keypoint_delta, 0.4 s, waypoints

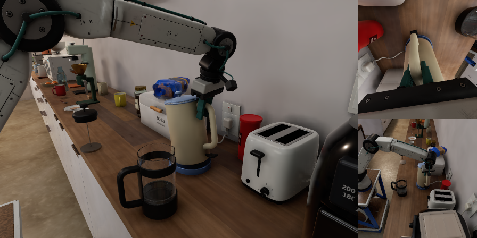R 72 231 688, -15 97 17, -66 3 -75, 20. Camera 436, -1 34 94, 100 2 0

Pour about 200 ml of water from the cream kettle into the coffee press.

R517510484470493502496492530
